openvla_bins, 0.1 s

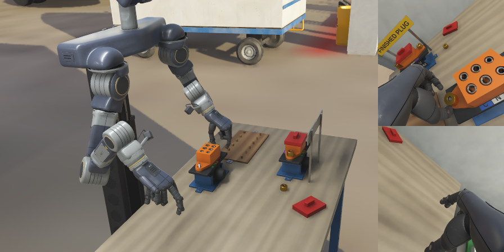R -74 226 1146, 7 91 40, 88 13 -45, 95, tips 15 -8 124, 23 102 126, 6 102 126, -10 40 66, -21 39 59. L 128 73 1573, 7 91 40, -88 -13 46, 24, tips 17 -18 125, 15 -71 125, 7 -43 74, -10 -41 66, -22 -39 60. Base. Camera 1668, -7 -91 -40

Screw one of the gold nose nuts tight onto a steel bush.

128 128 128 128 128 128 252 128 128 128 128 128 128 128 128 128 128 128 128 128 128 128 118 127 132 128 128 128 50 128 127 128 128 128 128 128 128 128 128 128 128 128 128 128 128 128 128
